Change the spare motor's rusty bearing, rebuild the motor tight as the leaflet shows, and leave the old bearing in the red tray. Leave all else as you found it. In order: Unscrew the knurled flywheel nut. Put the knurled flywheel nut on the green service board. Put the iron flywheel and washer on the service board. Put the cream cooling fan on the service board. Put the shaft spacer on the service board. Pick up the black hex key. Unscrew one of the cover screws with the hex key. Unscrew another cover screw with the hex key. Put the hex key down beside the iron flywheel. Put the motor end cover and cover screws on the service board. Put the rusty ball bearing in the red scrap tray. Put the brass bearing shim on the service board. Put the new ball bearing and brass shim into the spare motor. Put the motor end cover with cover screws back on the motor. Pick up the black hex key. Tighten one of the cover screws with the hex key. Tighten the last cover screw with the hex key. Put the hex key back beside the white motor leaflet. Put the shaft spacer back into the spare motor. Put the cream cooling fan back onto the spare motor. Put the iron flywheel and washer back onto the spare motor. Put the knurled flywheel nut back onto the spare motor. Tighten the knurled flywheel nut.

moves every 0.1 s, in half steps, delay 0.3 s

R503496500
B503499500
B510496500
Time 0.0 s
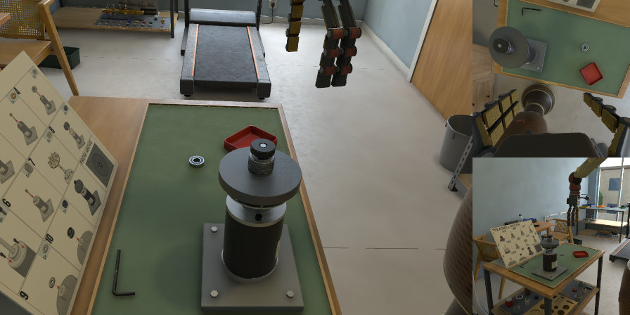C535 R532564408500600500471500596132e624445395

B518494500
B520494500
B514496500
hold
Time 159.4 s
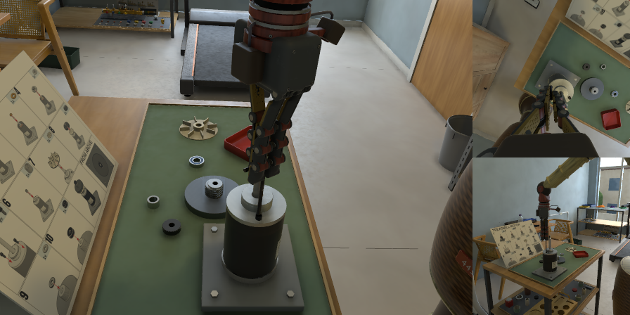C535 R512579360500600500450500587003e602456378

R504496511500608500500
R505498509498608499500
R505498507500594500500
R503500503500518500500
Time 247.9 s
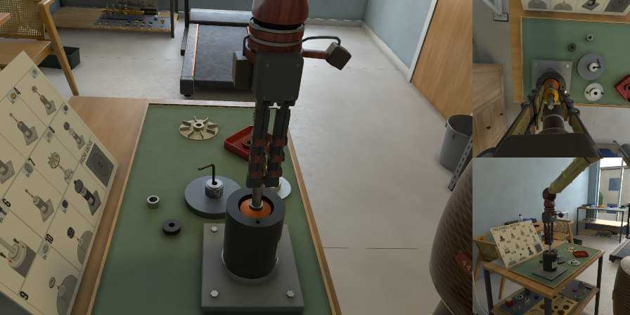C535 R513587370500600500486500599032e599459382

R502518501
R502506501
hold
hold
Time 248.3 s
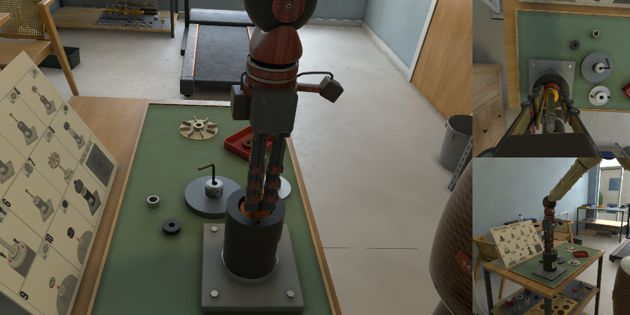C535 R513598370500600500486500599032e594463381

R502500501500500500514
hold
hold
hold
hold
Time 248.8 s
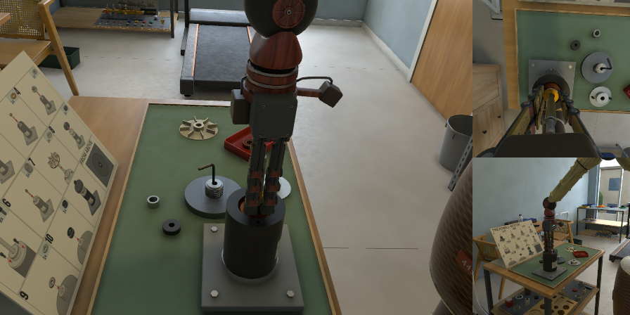C535 R513599370500600500486500599032e594463381

R503494503
hold
hold
hold
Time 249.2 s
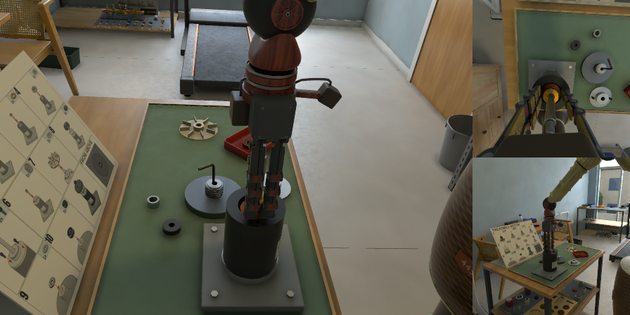C535 R513600370500600500486500599046e594463381

R502470501
R503440500
R503416500
R504412501
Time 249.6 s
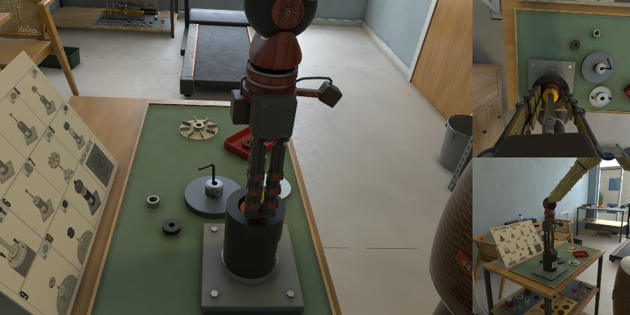C535 R513599370500600500486500599046e594463381

R502410501
R500412503500502500511
R503422513500506500500
R509436528501512498500
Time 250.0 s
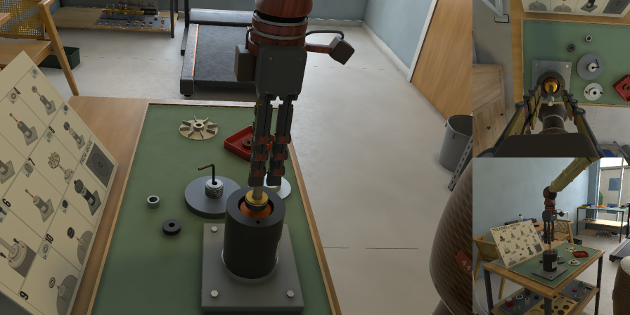C535 R513582370499600500486500599046e601457382

R516470557500532497500
R522504584498552499500
R526540598500566500500
R524562597500570500500
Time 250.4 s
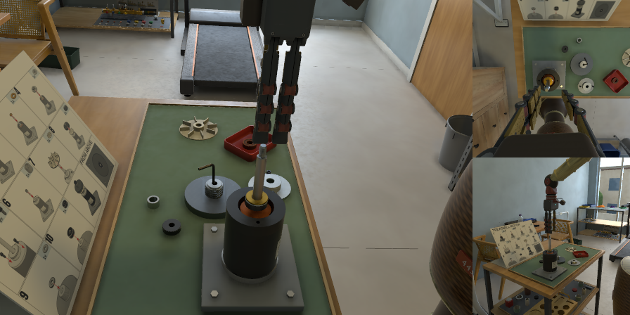C535 R514568374499600500493500600050e608452384

R523584586501570498500
R521594576501570498500
R520600570503568500500
R519598572502568501500
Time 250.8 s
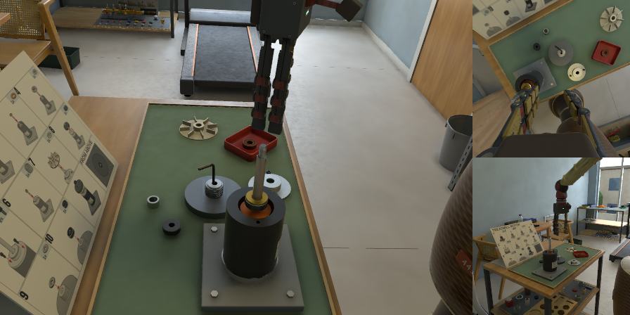C535 R519577394500600499540501591057e609452390

R519600569502568501500
R520602565502568501500
R518604558502568501500
R514600550502564501500
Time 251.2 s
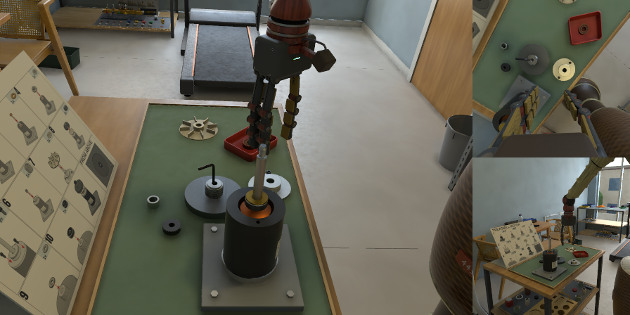C535 R522599409500600499580500560057e601459397

R511580537502550501500
R510556523502534501500
R505526509503518503500
R504506501
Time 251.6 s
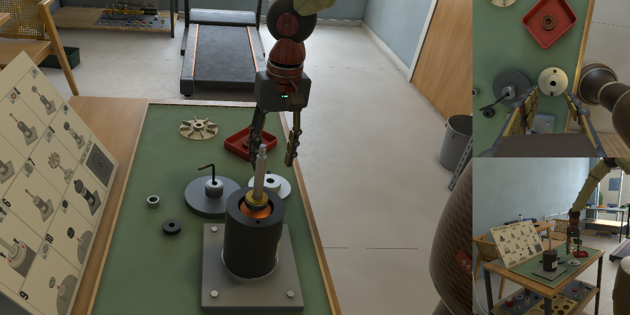C535 R525621421501600499599499516057e591469405

hold
hold
hold
hold
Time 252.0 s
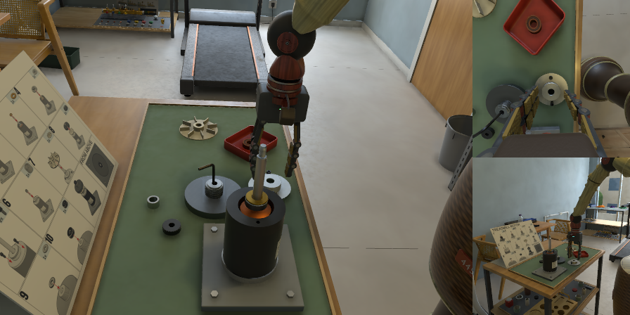C535 R526626423500600500600500504057e588473407

hold
hold
hold
hold
R503496497
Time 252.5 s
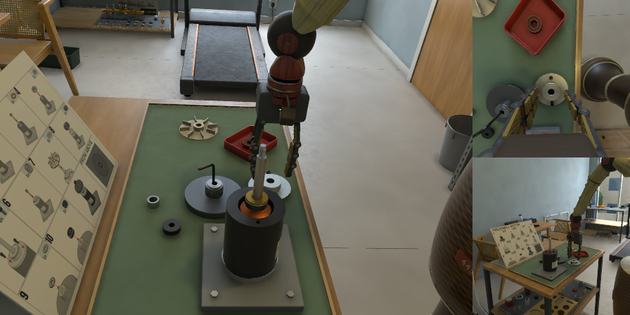C535 R526626424500600500600500505057e588473407

hold
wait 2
R501512498
R501526496
R503530497
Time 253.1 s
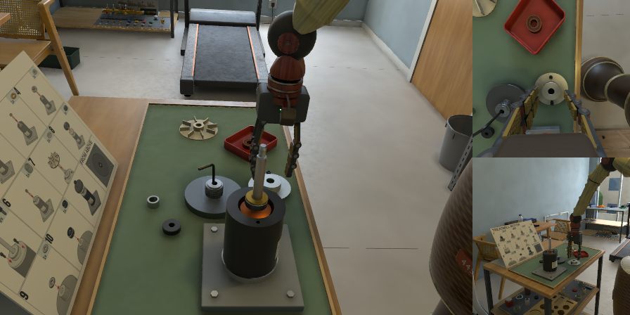C535 R526626423500600500600500505057e588473407

R501524498
R503512500
R504502498
hold
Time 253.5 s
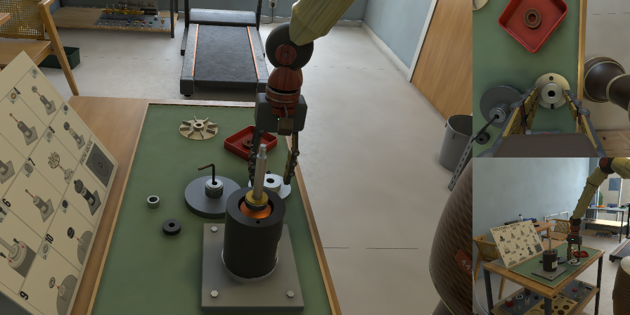C535 R525632423500600500600500505057e585476408

R504496498500500500460
R503498500500500500460
R501498498500500500460
hold
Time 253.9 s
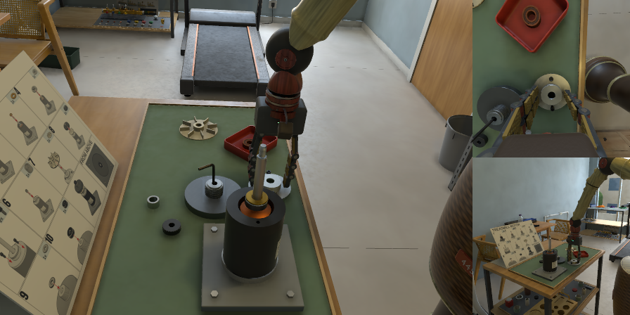C535 R526633423500600500600500505057e584477408

hold
R503496500500500500460
R503496500500500500460
R503496500500500500490
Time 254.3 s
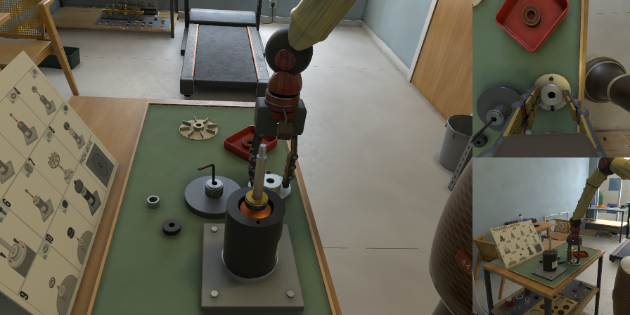C535 R526633423500600500600500505055e584477408

R503496500500500500490
R503496500500500500490
hold
hold
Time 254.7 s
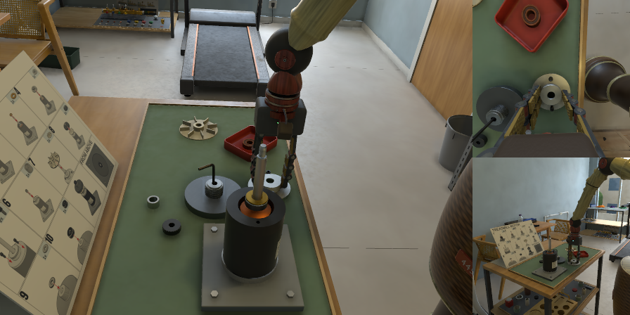C535 R526633423500600500600500505046e584477408

hold
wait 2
R501466493
R498434483
R492404465
